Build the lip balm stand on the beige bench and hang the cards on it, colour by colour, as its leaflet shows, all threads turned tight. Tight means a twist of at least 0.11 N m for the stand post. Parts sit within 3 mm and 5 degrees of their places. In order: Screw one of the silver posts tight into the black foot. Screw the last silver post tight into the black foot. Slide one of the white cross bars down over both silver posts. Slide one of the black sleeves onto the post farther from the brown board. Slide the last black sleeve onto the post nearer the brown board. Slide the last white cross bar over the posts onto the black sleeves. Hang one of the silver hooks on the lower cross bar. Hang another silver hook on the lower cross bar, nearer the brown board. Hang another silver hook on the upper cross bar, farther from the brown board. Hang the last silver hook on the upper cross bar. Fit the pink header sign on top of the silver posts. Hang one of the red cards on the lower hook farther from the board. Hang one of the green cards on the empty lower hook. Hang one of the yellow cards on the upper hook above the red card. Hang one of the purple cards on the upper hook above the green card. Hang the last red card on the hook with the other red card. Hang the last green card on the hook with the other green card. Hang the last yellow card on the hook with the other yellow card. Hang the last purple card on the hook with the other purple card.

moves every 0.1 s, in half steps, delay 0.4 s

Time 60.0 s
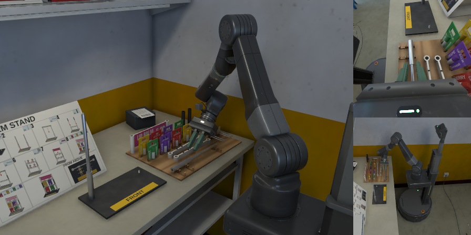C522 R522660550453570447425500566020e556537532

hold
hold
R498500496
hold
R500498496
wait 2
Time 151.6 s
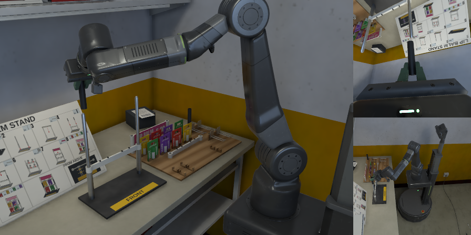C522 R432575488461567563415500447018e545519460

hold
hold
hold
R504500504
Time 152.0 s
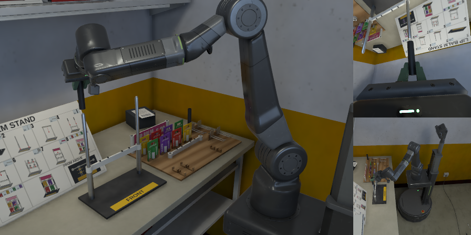C522 R432574487461567564414500448018e544519459

hold
R504498504
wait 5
R504508500
R502518500502500502500
R502524502
R502528502
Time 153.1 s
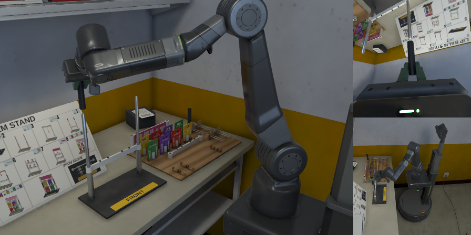C522 R432575488461567564414500448018e544519459

R504534502
R504542502
R504562502
R502582500
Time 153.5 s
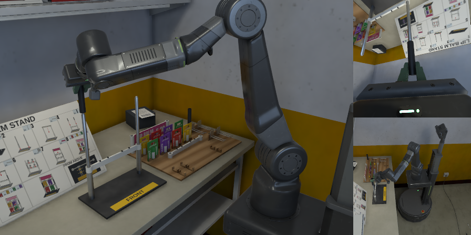C522 R432578488461566564414500448018e543519459

R502594500
R502596502
R504596502
R504594500
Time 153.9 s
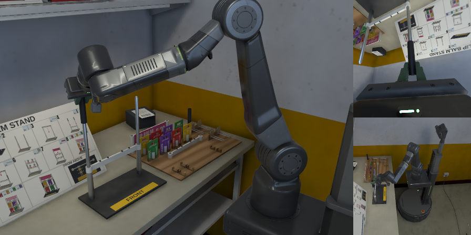C522 R432589488461566564414500448018e541520458

R502578500
R502560500
R504540500
R504526500
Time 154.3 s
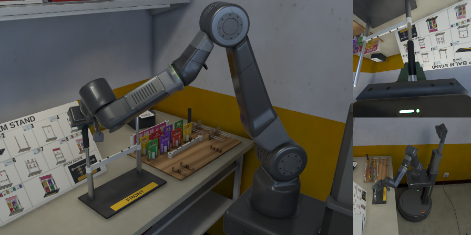C522 R432610488461566564414500448018e533525457

R502510500
R502502500
hold
hold
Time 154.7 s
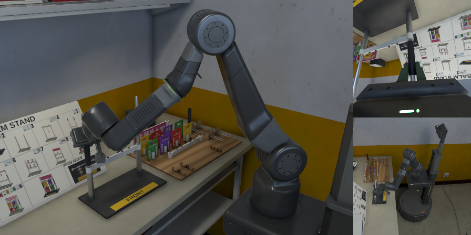C522 R432625488461566564414500448018e526529456

R502500500500500500514
hold
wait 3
R502498502
hold
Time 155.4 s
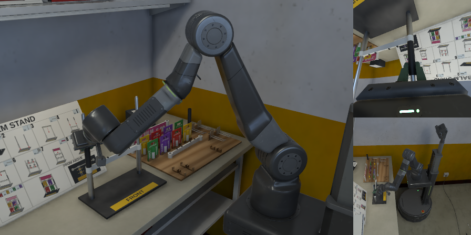C522 R432626488461565565414500448018e525529456

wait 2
R508490492
R515480482
R523466471500498500500
R533458469498498498500
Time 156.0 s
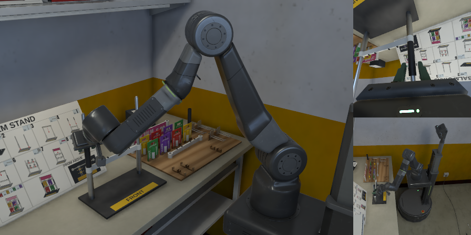C522 R432626488461566564414500448032e525529456

R552462492494494496500
R567472522490490494500
R577480546486488492500
R580486557484486491500
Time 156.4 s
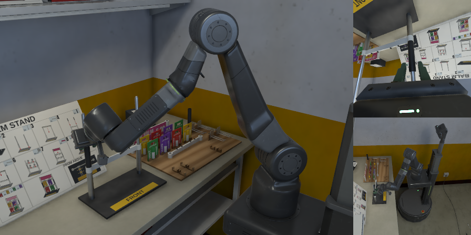C522 R435622484460566564415500448032e529527455

R580490563484486491500
R578492567484488489500
R574496572488490492500
R570502576490492494500
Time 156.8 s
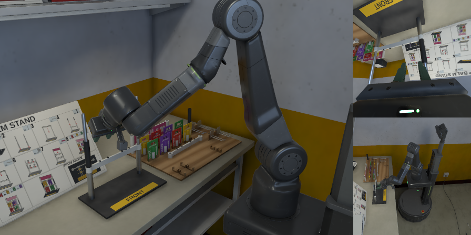C522 R448616487459572557419500442032e544519460

R565508580492494494500
R561510584494496494500
R557512588496496496500
R553514588
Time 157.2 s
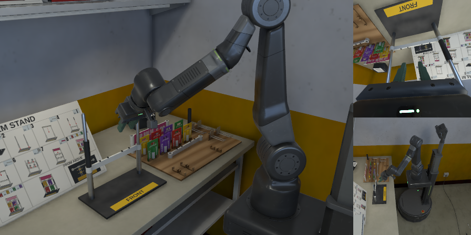C522 R465614502459580544425498434032e561514467

R551516590500498498500
R549518592500498496500
R547520592
R545522591
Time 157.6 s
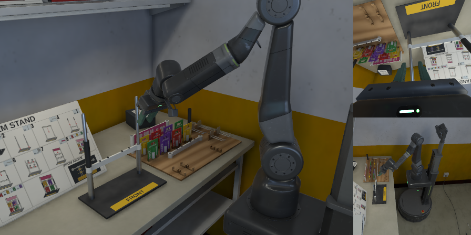C522 R478617520460584538428497431032e569512471

R545522593500502498500
R543522595
R541524595
R541524593
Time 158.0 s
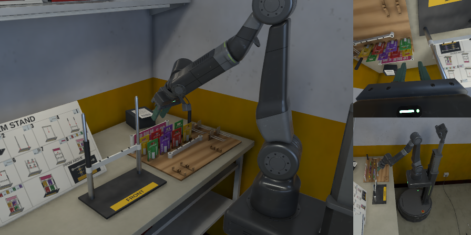C522 R489621540461584537429497430032e567513475

R543524593504500500500
R543524593
R541522593504500502500
R541522593506500502500
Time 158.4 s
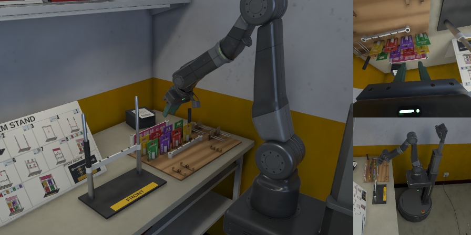C522 R498626561461585537428497430032e562515485

R543522593506500502500
R541522591506498504500
R541522591508498506500
R541520591508498506500
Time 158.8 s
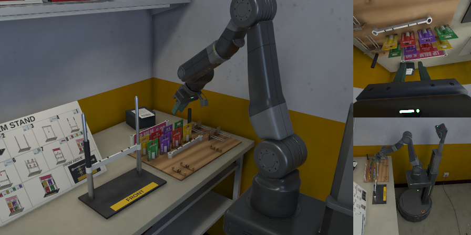C522 R507631582460583538429498430032e559519498

R541520591510496508500
R541520591512496510500
R539518589512496510500
R535516583512494510500
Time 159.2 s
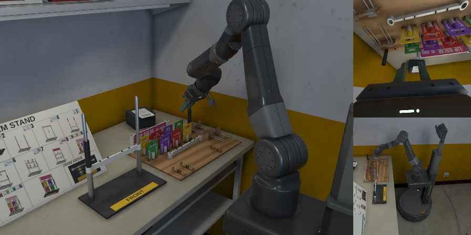C522 R516637603457580542429499429032e559525514

R530512565512494510500
R523508547510496508500
R511502524506498506500
R506500510
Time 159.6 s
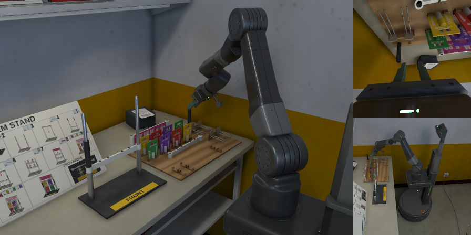C522 R525641624450574546432499427032e563533529

R502498502502500500500
hold
hold
hold
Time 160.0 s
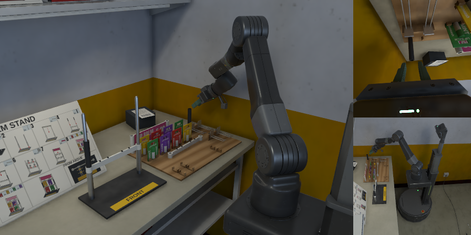C522 R529644636444568548434499425032e567539538

hold
R500498496
R498498494
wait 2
R500498496
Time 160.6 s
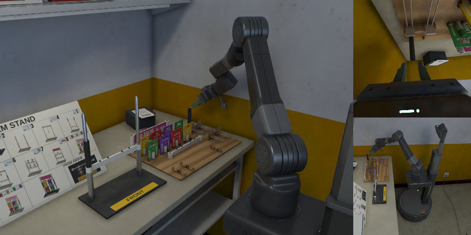C522 R530644636444567549434500425032e568540539

hold
hold
hold
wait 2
R494506502
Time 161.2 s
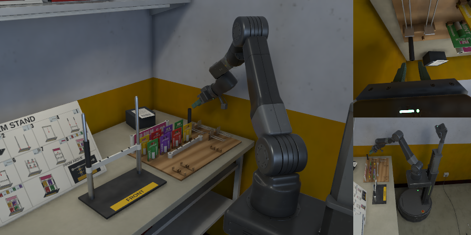C522 R529644636444567549434500425032e568540539

R488518510
R481530515
R477536519
R477538517
R479534517
R482526513
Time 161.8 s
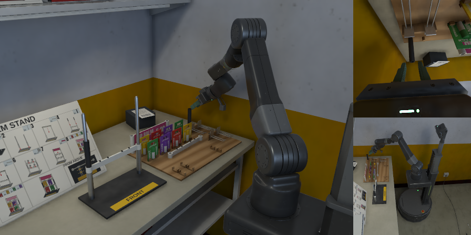C522 R527647638444567549434500425032e567541540

R486518510
R494508502
R498502498
R500498498
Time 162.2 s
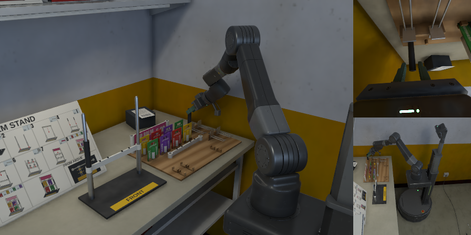C522 R522656642444567549434500425032e563548546

R500498498500500500468
hold
hold
hold
hold
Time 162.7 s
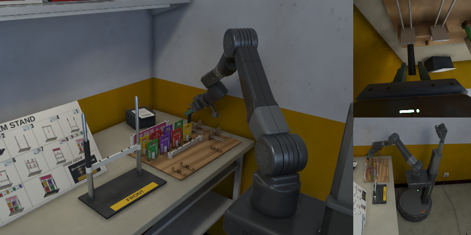C522 R521658643444567549434500425032e562551548

hold
R500486498
R500472498
R500456496
R498444492
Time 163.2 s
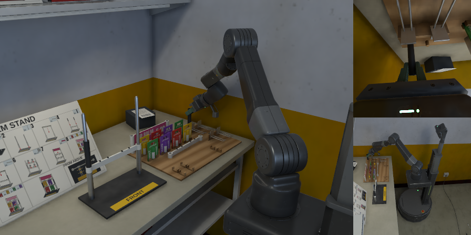C522 R521658643444567549434500425018e562551548

R489430474500498500500
R476424451500494500500
R466426433500492498500
R462432425500490498500
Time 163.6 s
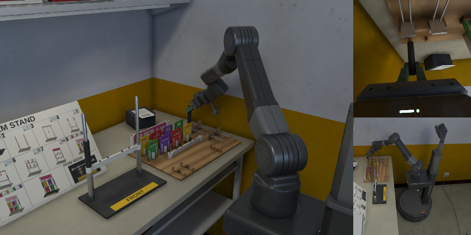C522 R521653643444567549434500425018e562548546

R461436419500486500500
R461440417500482500500
R459442417498482500500
R459444415498482500500
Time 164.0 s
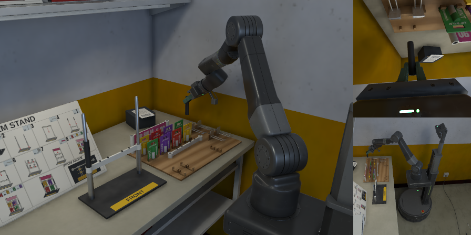C522 R516637634443568547437500422018e562537534

R459444413500480500500
R461442413500480500500
R461444413500480500500
R459446413500480500500
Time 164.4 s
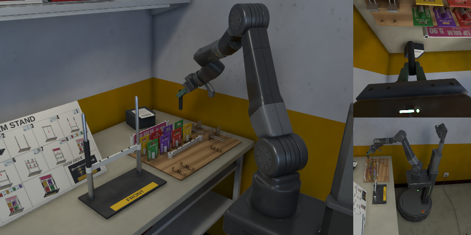C522 R507624616438568540446500416018e562527520

R459444413500480500500
R461444413500480500500
R461446413500480500500
R459448413498480500500
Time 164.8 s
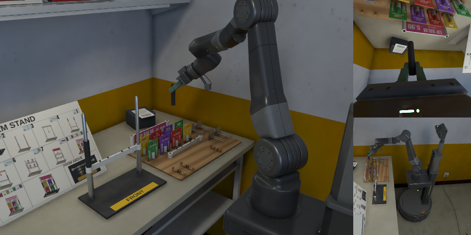C522 R499612597433568530459501409018e564520505

R459448411500480500500
R461448411500480502500
R461448411500478502500
R461448411500478500500
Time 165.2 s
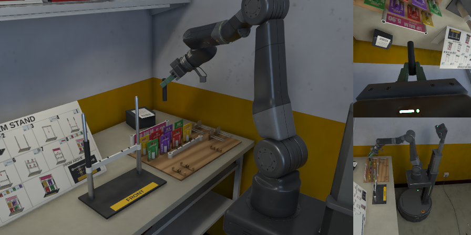C522 R490600578430568520473501404018e567515492

R461452411500480500500
R463454409498480502500
R463458411498480502500
R467462415500482502500
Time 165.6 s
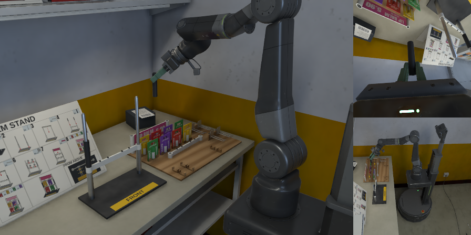C522 R481589559427568509488501401018e571513481

R474474429500484502500
R482484447498488502500
R489492470
R494496486500496500500
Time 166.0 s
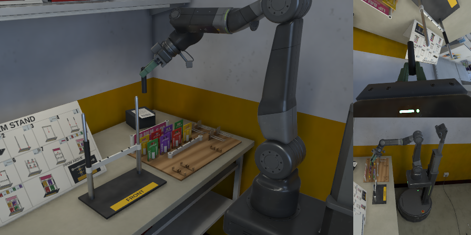C522 R472579539426568498503500400018e576512474

R498498494500498500500
hold
hold
hold
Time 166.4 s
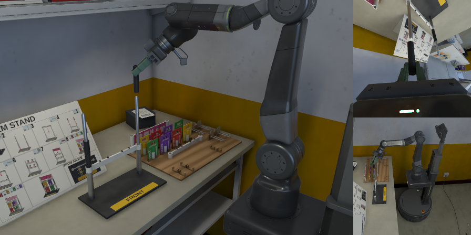C522 R468575527426567491512500401018e578511471

hold
R502500502
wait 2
R502500500
hold
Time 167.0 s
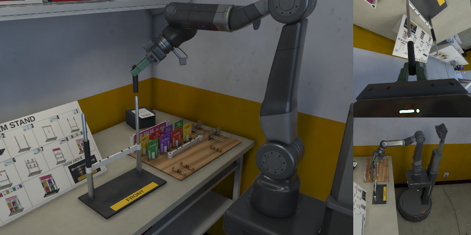C522 R467574526426567491513500401018e578512471

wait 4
R502508498
R502518498
R500526500
R500530500
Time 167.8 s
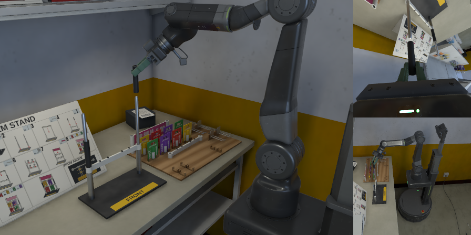C522 R468575527426567491513500401018e578512471

R502534500
R502542500
R502562500
R500582498
